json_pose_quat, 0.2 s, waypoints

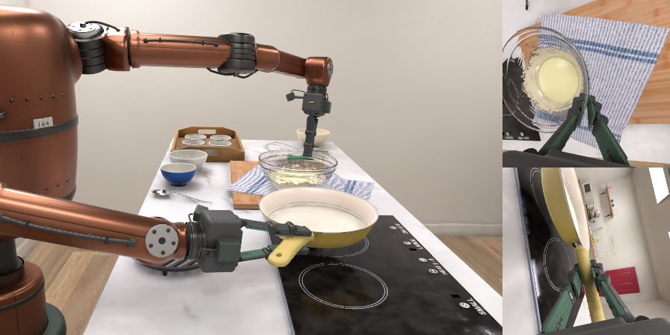R 683 285 101, 49 86 -11, 2 12 99, 22. L 325 849 112, 8 -23 -97, -32 92 -24, 8. Camera 1104 -350 450, -62 73 -27, 75 66 4
{"right": {"position": [0.683, 0.285, 0.101], "rotation": [0.185, 0.176, 0.724, 0.641], "gripper": 0.022}, "left": {"position": [0.325, 0.849, 0.112], "rotation": [0.020, -0.167, 0.979, -0.119], "gripper": 0.008}}

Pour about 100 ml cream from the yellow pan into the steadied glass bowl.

{"right": {"position": [0.660, 0.307, 0.165], "rotation": [0.181, 0.180, 0.716, 0.650], "gripper": 0.000}, "left": {"position": [0.325, 0.847, 0.112], "rotation": [0.022, -0.163, 0.979, -0.123], "gripper": 0.000}}
